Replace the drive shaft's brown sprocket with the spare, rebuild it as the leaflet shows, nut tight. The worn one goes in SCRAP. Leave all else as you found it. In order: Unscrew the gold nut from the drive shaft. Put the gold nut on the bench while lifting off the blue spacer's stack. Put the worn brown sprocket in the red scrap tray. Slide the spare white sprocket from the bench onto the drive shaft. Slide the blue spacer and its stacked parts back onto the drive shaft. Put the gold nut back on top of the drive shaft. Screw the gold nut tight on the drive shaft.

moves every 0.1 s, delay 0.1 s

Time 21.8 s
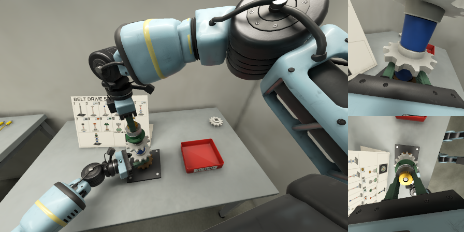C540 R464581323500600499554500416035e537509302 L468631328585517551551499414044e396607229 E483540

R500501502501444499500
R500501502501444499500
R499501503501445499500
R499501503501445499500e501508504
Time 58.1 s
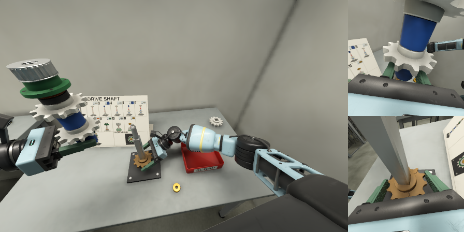C540 R460636322419546464460502592095e571591307 L444568305584517551552499414044e365568208 E483540

R500460500
R500457500
R500457500
R500457500
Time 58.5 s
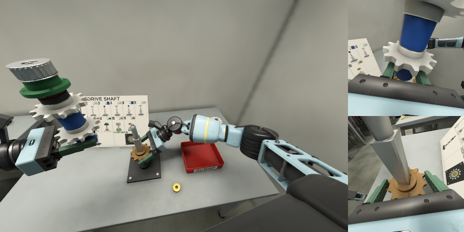C540 R460619322419547464460502592095e574582311 L444568305584517551552500414044e365568208 E483540

R500457500
R500458500e504475508
R499457500
R499456500
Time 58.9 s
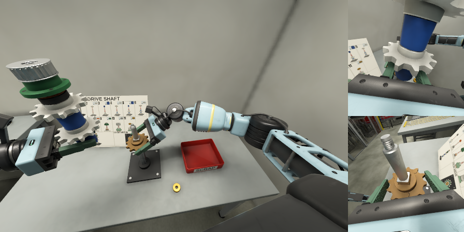C540 R460601322419547464460502592095e577572314 L444568305584517551552499414044e365568208 E483540

R500453500
R500452499
R501454499
R505460500500501500500
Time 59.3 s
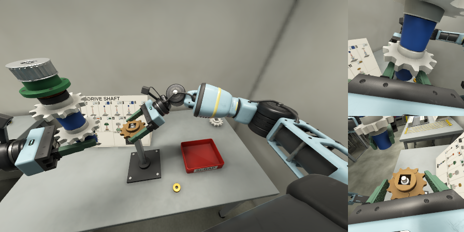C540 R460581322419547464460502592095e577561316 L444568305584517551552500414044e365568208 E483540

R511469502
R524482504501502499500e522486497
R537494505502504497500
R547504507502506496500
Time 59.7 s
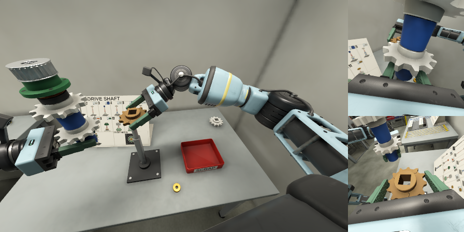C540 R466568323419548466462502592095e583554316 L444568305584517551552500414044e366568208 E483540

R552513509502507495500
R551523509502508493500
R548532509502509492500
R547538509502510491500e537500480
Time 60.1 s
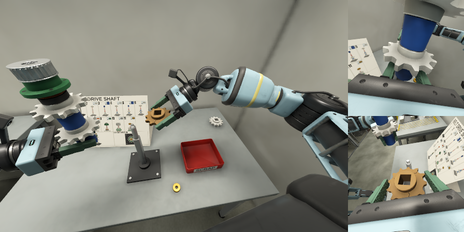C540 R487573327420555476472501596095e602553310 L444568305584517551552499414044e365568208 E483540

R546541508502511490500e534499479
R545540508502511490500e530501479
R546541508501511490500e528503478
R546542508501511491500e526502478
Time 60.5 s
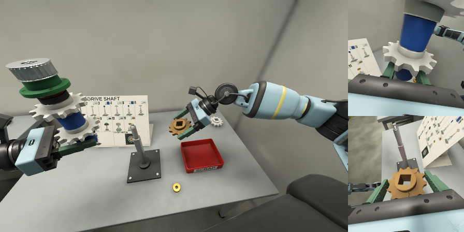C540 R507591331426567491488501599095e617553301 L444568305584517551552500414044e365568208 E483540

R545541508501510491500e523502479
R543542507500510491500
R538544506500509492500
R526542504500506494500
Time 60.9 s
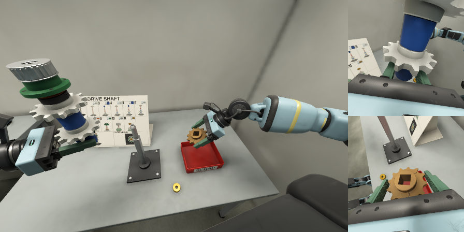C540 R527609334435576503504500600095e627555292 L444568305584517551552499414044e365568208 E483540

R516539502500504497500
R507529501500502499500
R502518500
R501508500
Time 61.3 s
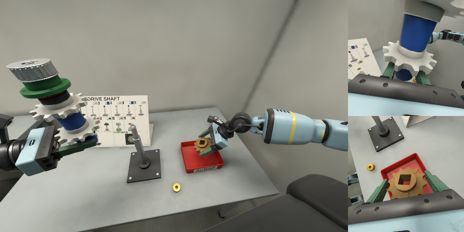C540 R535626335440579507511500599095e629559289 L444568305584517551552500414044e365568208 E483540

hold
R500499500
hold
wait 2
R500505500
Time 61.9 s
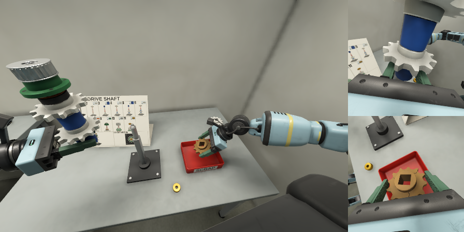C540 R535628335440580507511500599095e628560290 L444568305584517551552500414044e365568208 E483540

R500513500
R501524500
R501531500500500499500
R500530499e492509506
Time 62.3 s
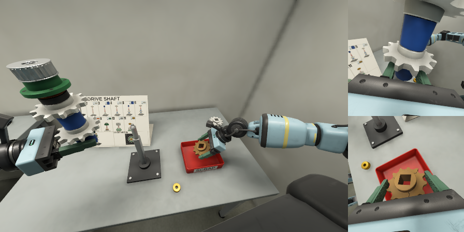C540 R535634336440580507511500599095e627562291 L444568305584517551552500414044e365568208 E483540

R501525499e494508504
R501518500e495507503
R501513499e497505502
R500505500 Le499495500
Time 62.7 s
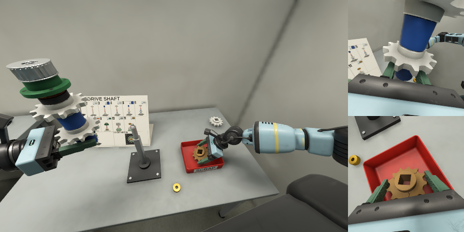C540 R535645335440580506511500599095e624566292 L444568305584517551552499414044e365568208 E483540

hold
hold
hold
R501502499500500500510
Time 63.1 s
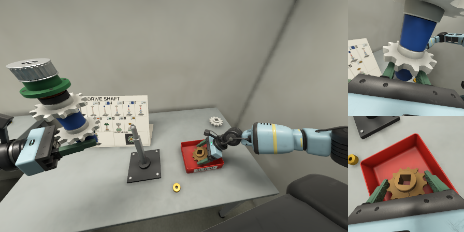C540 R535646336440580507511500599095e624566293 L444568305584517551552500414044e365567208 E483540

R501502499500500500509
R500501500
hold
R500498500
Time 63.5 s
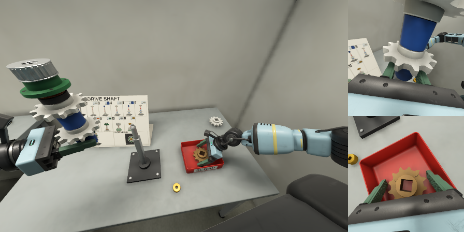C540 R535647335440580507511500599104e624567293 L444568305584517551552499414044e365567208 E483540

R500493500
R500485500
R500474500
R502466502500501500500
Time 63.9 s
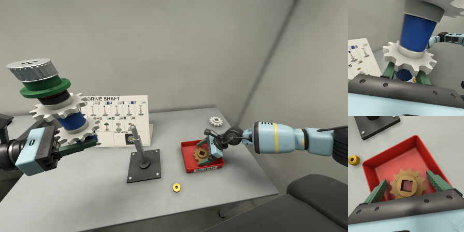C540 R535644335440580507511500599104e625565292 L444568305584517551552500414044e365567208 E483540

R506472509500505502500
R511483520500509504500
R519494535501516506500
R526501546503521508500
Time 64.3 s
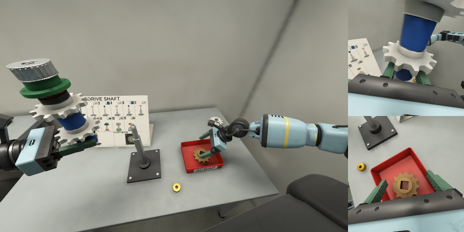C540 R537633340439578512518500598104e628561290 L444568305584517551552500414044e365567208 E483540

R531504553504524509500
R532503556505525509500
R533501558506526509500e496504504
R533499555506525508500
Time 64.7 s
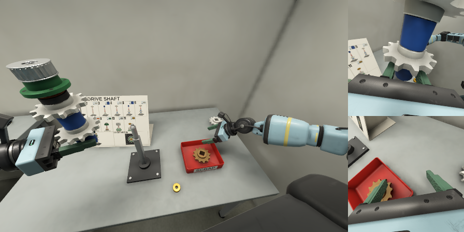C540 R549634363438569537551500586104e629564288 L444568305584517551552500414044e365567208 E483540

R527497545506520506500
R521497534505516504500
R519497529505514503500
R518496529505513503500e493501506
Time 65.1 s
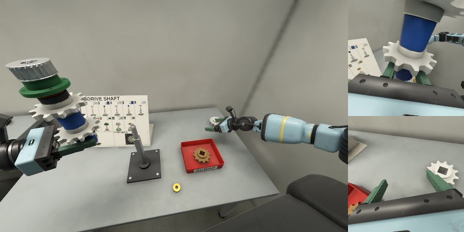C540 R561633383447560560575501566104e626564291 L444568305584517551552500414044e365566208 E483540

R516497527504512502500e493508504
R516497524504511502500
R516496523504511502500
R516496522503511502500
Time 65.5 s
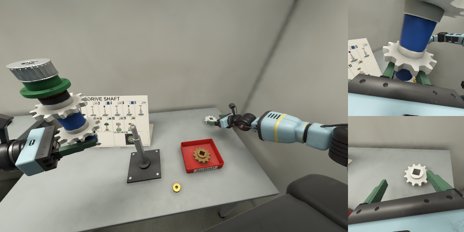C540 R568632394456553572585500552104e623567293 L444568305584517551552500414044e365567208 E483540

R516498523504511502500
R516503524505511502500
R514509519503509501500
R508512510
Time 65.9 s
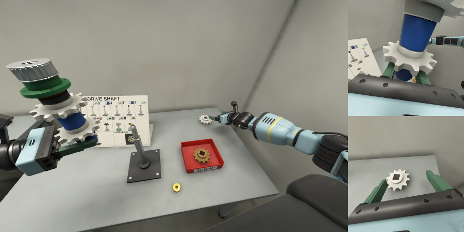C540 R575631405467548581593500537104e619577293 L444568305584517551552500414044e365567208 E483540

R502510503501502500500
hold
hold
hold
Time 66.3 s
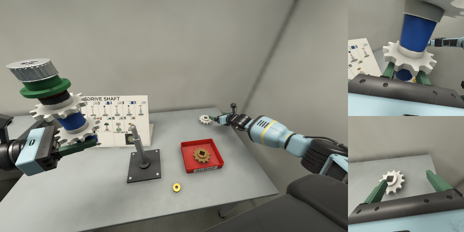C540 R577635407471547583594500533104e616582293 L444568305584517551552500414044e365567208 E483540

hold
hold
R496500501500499500506
R490500503
R480499507500499500500
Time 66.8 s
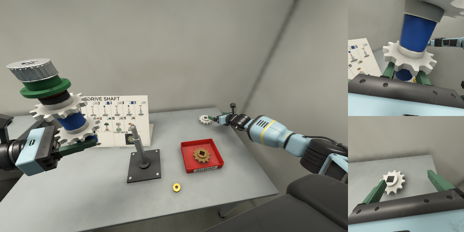C540 R575635408470547583594500534110e616581294 L444568305584517551552500414044e365567208 E483540

R472500509500498500500
R467500510500498500500
R470500509500498500500e479502513
R477500507e485499510
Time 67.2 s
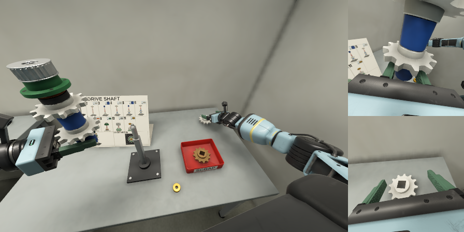C540 R563635411468547582593500536110e609584298 L444568305584517551552500414044e365567208 E483540

R486499504e490500506
R494500501e495501502
Re499500501
hold
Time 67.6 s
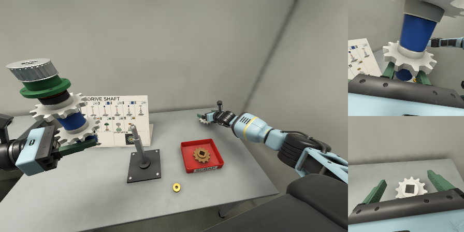C540 R558635413468547582593500537110e604584301 L444568305584517551552500414044e365567208 E483540

hold
hold
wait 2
R501500500
hold
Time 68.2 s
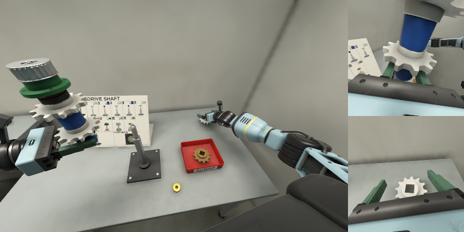C540 R558635413467547582593500537110e604583301 L444568305584517551552500414044e365566208 E483540

hold
hold
R501508499
R501516499
R500523499500499500500
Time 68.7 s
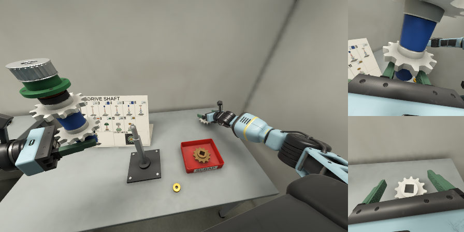C540 R558637413468547582593500537110e603584301 L444568305584517551552500414044e365566208 E483540

R500524500
R500520501
R500515500
R500507500
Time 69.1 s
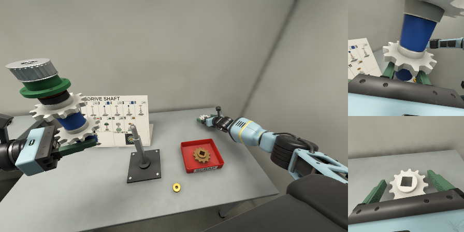C540 R558647413467547582593500538110e598586302 L444568305584517551552500414044e365566208 E483540

hold
hold
hold
R501501500
R501502500
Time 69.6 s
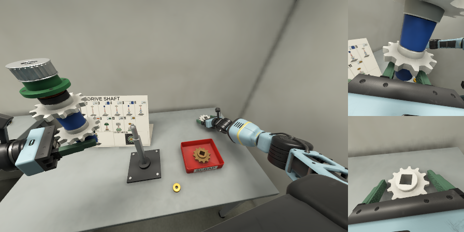C540 R558648413467547582593500537110e597587302 L444568305584517551552500414044e365566208 E483540

hold
R500500499
hold
hold
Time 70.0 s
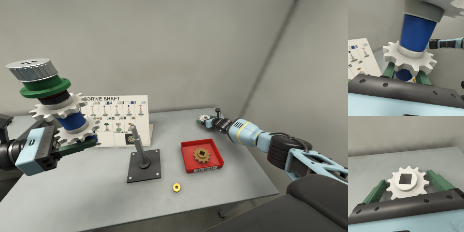C540 R558649413467547582593500537110e596587303 L444568305584517551552499414044e365566208 E483540

R501500500500500500460
R501500500500500500460
R500500500500500500460
R500500500500500500490
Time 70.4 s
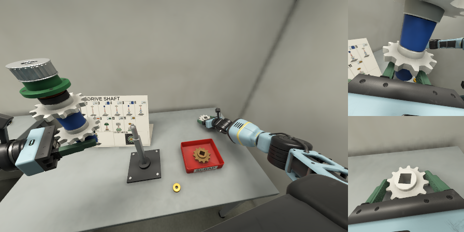C540 R558649413467547582593500537096e596587303 L444568305584517551552500414044e365566208 E483540

R500499500500500500490
R500493500500500500490
R499485499
R496473496500498500500
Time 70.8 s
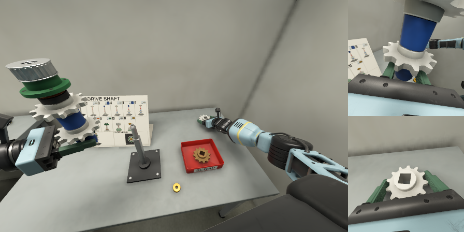C540 R558648413467547582593500537095e597587302 L444568305584517551552499414044e365566208 E483540

R490464491501495500500
R479459483501490501500
R468462474500484500500e525465501
R466467471500483500500e519459505
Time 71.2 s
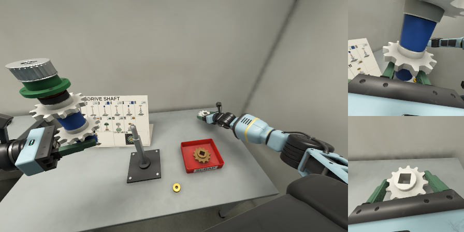C540 R553634409461546579590500545095e606582300 L444568305584517551552499414044e365567208 E483540

R468473472499484500500e513463505
R470477474499485500500e507464506
R477481479500488500500e502467508
R484485484500491501500e502479503
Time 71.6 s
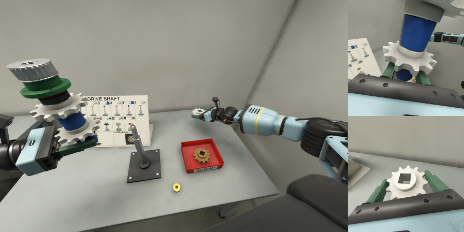C540 R539622397443547567576500565095e613566302 L444568305584517551552499414044e365567208 E483540

R485488485499492500500e504495498
R483486485500492500500e505503496
R484487485500492500500e504504497
R478481480500488501500e504506496
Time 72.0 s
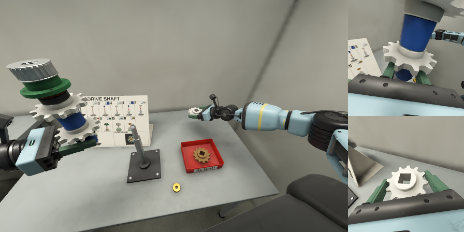C540 R532616391435547560567500574095e614562302 L444568305584517551552499414044e365567208 E483540

R467472470500483500500e502505497
R460467463500480500500e499501500
R458464461500479500500
R458465461500478500500
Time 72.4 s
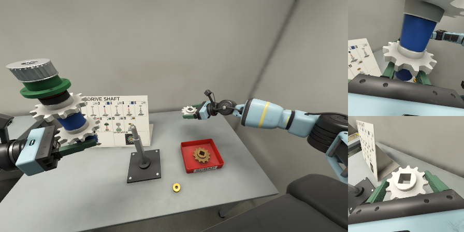C540 R519605379423547543549500587095e615563301 L444568305584517551552500414044e365567208 E483540

R459464462500478500500
R459465461500478501500
R460465461500479501500
R460465461500479500500
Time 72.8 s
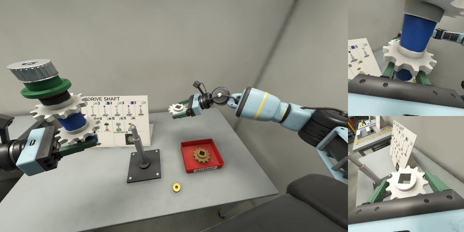C540 R501589362413547516518500598095e610562305 L444568305584517551552499414044e365567208 E483540

R461466461500479500500e472489516
R462470463500480500500e469489516
R463477464500482500500e469492514
R465484465500486500500
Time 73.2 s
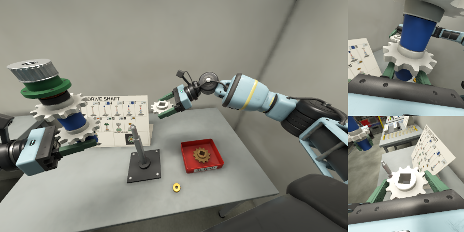C540 R484575345412547488486500599095e598558312 L444568305584517551552499414044e365567208 E483540

R467491467500489500500
R468496469500490500500
R468501470499491500500
R474502476500493500500
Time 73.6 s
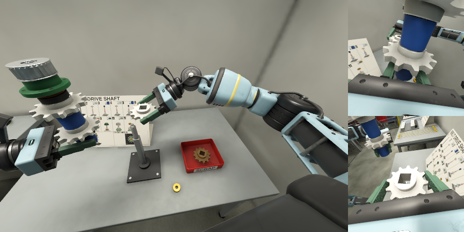C540 R469570330416547471467500594095e585556316 L444568305584517551552500414044e365566208 E483540

R482502482500496500500
R491500490500498500500
hold
hold
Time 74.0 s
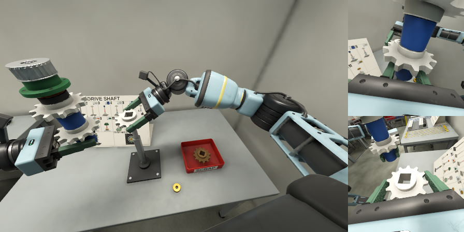C540 R460571322419547465460500592095e578556317 L444568305584517551552499414044e365566208 E483540

hold
hold
R501504500500500501500
R502509501
R502517501
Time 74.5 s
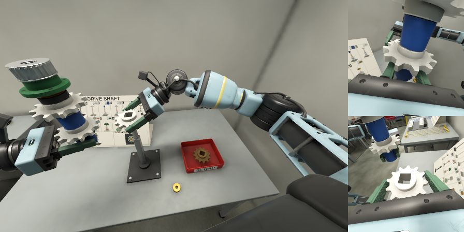C540 R460571322419546465460500592095e578557317 L444568305584517551552500414044e365566208 E483540

R501523500
R500529499
R500530500
R500528500
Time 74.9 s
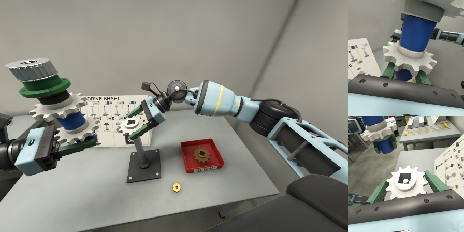C540 R461581322419546465460500592095e578563316 L444568305584517551552499414044e365566208 E483540

R500524499e499509498
R500519499
R500517500
R500519500
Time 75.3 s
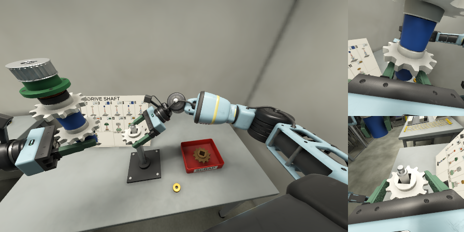C540 R461592322419546465460500592095e578568315 L444568305584517551552500414044e365566208 E483540

R500523500
R500531500
R500538500
R500542500
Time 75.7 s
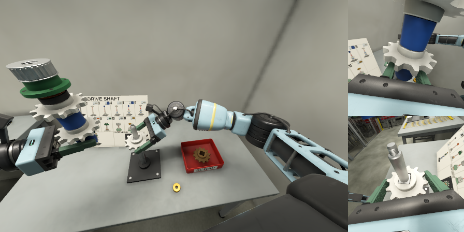C540 R460603322419546465460500592095e577574313 L444568305584517551552500414044e365567208 E483540

R500543500
R499543500
R499543500
R499539499
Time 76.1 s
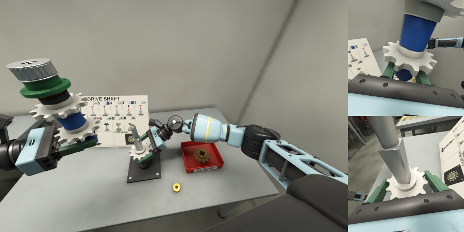C540 R460622322418546465460500592095e575585310 L444568305584517551552500414044e365567208 E483540

R499535499501500500500
R499527500
R499520499
R499513499
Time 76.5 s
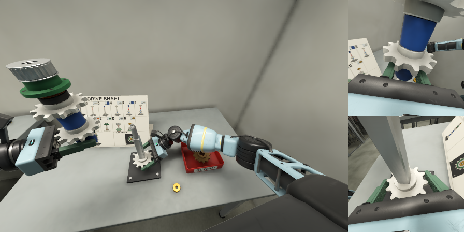C540 R460637322418546465460499592095e571593305 L444568305584517551552500414044e365566208 E483540

R499508499
R499503500
hold
hold
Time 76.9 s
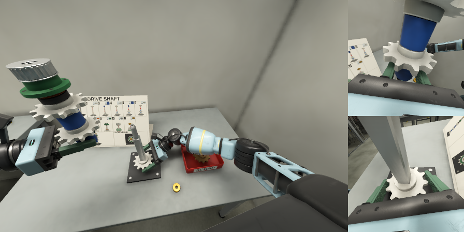C540 R460641322418546465460499592095e569594305 L444568305584517551552500414044e365567208 E483540

R499503499500500500515
hold
hold
hold
